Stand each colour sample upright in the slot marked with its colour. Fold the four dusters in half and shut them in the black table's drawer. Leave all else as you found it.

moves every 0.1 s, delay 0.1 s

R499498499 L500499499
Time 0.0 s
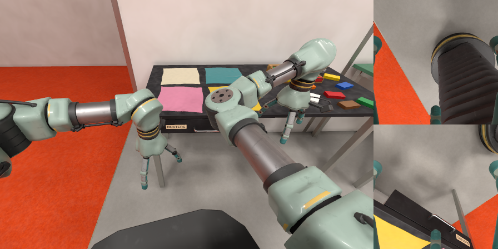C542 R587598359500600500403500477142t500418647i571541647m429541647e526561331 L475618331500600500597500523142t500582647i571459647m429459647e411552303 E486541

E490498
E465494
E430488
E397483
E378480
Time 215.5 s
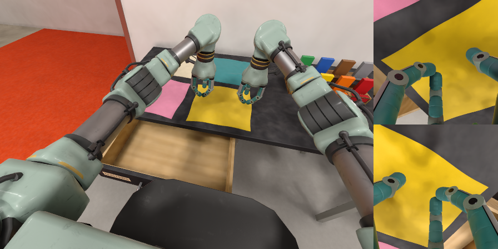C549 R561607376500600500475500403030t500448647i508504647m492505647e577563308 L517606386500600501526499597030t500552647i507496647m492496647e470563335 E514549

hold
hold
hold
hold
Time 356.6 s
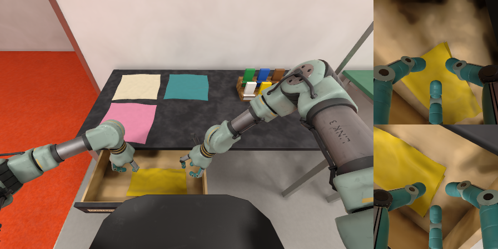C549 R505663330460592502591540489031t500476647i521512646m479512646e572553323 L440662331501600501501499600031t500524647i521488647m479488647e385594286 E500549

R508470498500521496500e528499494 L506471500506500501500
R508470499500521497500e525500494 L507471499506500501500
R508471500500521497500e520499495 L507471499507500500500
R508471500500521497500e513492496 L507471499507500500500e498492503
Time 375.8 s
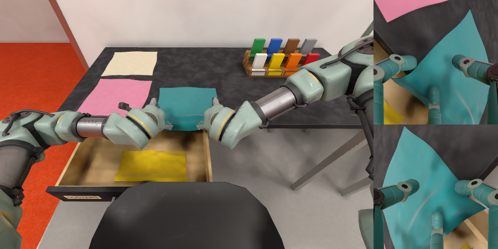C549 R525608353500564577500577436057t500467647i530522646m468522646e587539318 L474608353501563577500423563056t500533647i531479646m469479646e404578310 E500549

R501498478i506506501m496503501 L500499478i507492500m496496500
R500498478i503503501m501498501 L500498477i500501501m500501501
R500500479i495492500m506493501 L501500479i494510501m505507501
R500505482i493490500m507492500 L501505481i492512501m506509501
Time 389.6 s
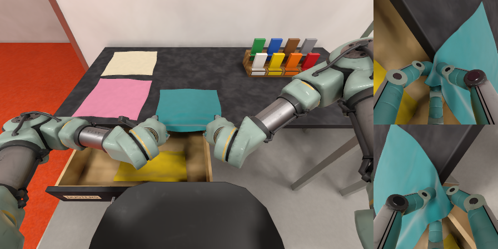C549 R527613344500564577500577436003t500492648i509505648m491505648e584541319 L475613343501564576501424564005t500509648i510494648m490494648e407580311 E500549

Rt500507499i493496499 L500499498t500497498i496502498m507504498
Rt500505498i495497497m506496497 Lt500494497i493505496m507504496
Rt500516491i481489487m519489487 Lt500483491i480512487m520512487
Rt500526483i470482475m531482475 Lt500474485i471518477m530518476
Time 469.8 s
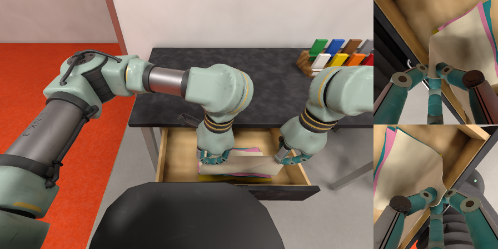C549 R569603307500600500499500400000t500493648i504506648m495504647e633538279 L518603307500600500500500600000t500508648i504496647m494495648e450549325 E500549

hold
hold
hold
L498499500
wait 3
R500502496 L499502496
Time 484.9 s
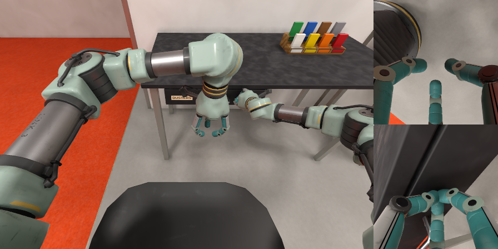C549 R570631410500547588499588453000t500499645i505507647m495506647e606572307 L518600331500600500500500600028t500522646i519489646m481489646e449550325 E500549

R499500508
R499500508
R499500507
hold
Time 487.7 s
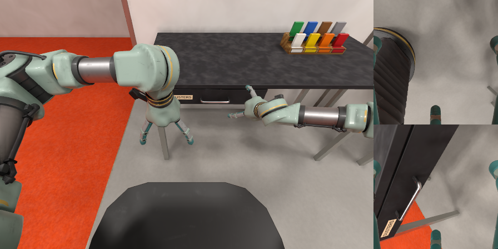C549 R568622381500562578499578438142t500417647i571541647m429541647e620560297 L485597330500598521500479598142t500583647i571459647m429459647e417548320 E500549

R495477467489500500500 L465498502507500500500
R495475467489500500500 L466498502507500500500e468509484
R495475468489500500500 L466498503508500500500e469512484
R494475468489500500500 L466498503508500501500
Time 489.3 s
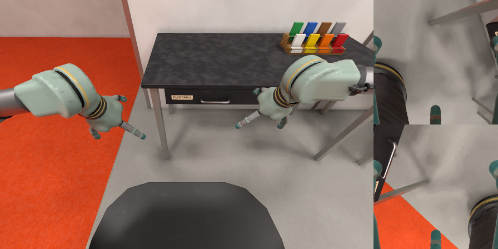C549 R563599347500588547499547412142t500418647i571541647m429541647e625534290 L449597335501589546500454589142t500582647i571459647m429459647e381558297 E500549

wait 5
R501499499 L501499499
hold
hold
hold
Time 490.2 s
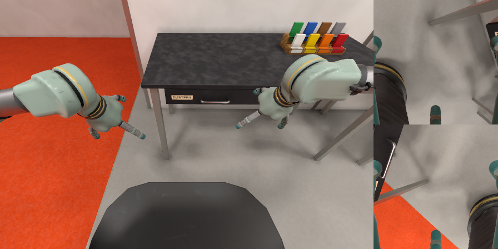C549 R563599347500588547499547412142t500418647i571541647m429541647e626534289 L449596335501589547500453589142t500582647i571459647m429459647e381558297 E500549

hold
hold
hold
hold
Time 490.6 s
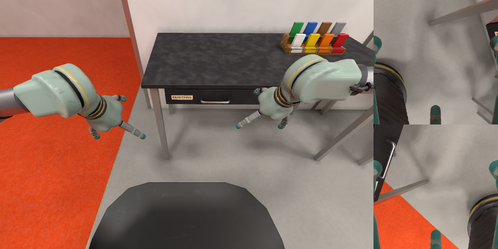C549 R563599347500588547499547412142t500418647i571541647m429541647e626534289 L449596335500588547500453588142t500582647i571459647m429459647e381558297 E500549

hold
hold
hold
hold
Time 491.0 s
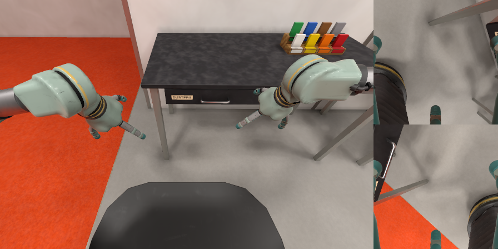C549 R563599347500588547499547412142t500418647i571541647m429541647e626534289 L449596335501588547500453588142t500582647i571459647m429459647e381558297 E500549

done
